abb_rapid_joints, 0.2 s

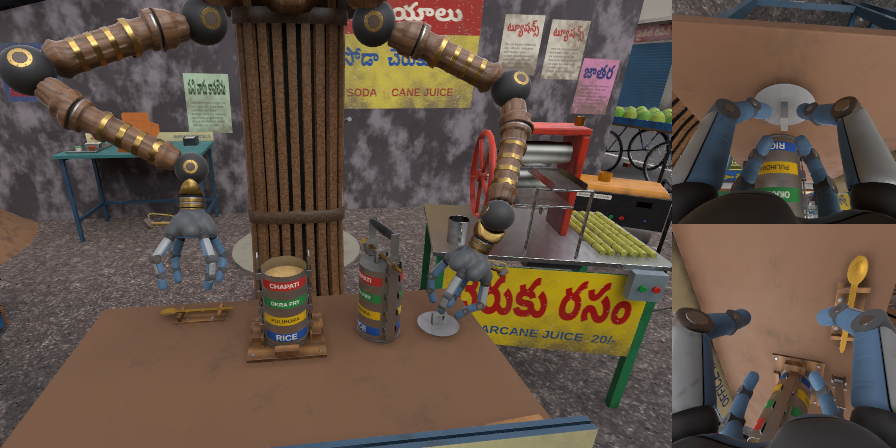R joints 62 78 -146 130 15 -64 -33, 439 -277 179, 35 -4 -93, -62 74 -26, 128, tips 0 -74 179, 74 -1 179, 0 74 179, -74 0 179. L joints 79 71 -137 92 92 -37 -122, 460 401 68, 2 -39 -92, 67 69 -28, 56, tips 0 38 179, 37 0 179, 0 -38 179, -38 0 179. Torso joints 626. Base. Camera 1343 -14 680, -92 11 -37, 11 99 0
T_ROB_R: MoveAbsJ [62.3,77.5,-146.3,129.6,15.0,-64.5,-32.5], vmax, fine, tool0;
T_ROB_R: g_MoveTo 127.8;
T_ROB_R: Set_thumb [0.0,-73.8,178.5];
T_ROB_R: Set_index [73.7,-0.5,178.7];
T_ROB_R: Set_middle [0.4,73.6,178.6];
T_ROB_R: Set_ring [-74.1,0.0,178.6];
T_ROB_L: MoveAbsJ [78.5,70.5,-137.2,91.7,92.2,-36.9,-121.8], vmax, fine, tool0;
T_ROB_L: g_MoveTo 56.5;
T_ROB_L: Set_thumb [0.0,38.2,178.5];
T_ROB_L: Set_index [37.5,-0.1,178.9];
T_ROB_L: Set_middle [-0.1,-37.8,179.1];
T_ROB_L: Set_ring [-37.6,0.0,178.8];
Set_torso [625.8];
Set_base [0.0,0.0,0.0];

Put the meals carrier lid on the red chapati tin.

T_ROB_R: MoveAbsJ [62.3,77.4,-146.3,129.5,14.9,-64.4,-32.5], vmax, fine, tool0;
T_ROB_R: g_MoveTo 128.5;
T_ROB_R: Set_thumb [0.0,-74.8,178.5];
T_ROB_R: Set_index [74.1,-0.5,178.7];
T_ROB_R: Set_middle [0.3,74.0,178.6];
T_ROB_R: Set_ring [-74.7,0.0,178.6];
T_ROB_L: MoveAbsJ [79.9,66.0,-135.3,89.4,87.9,-39.2,-121.6], vmax, fine, tool0;
T_ROB_L: Set_index [37.5,-0.1,179.0];
T_ROB_L: Set_middle [-0.1,-37.7,179.3];
T_ROB_L: Set_ring [-37.5,0.0,179.0];
Set_base [0.0,0.1,0.0];
